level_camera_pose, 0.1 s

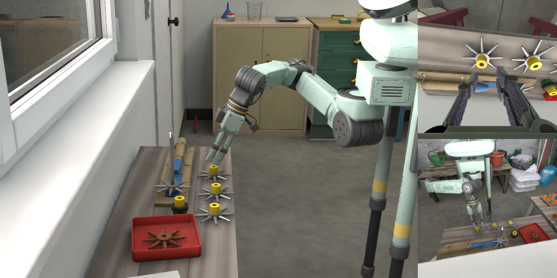R 16 564 1393, -41 91 -4, 8 0 -100, 37. Base. Camera 644, 0 35 94, 100 0 0
R504641598459591496508500400037 B500500500

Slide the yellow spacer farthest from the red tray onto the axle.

R506643602457590496510500400037
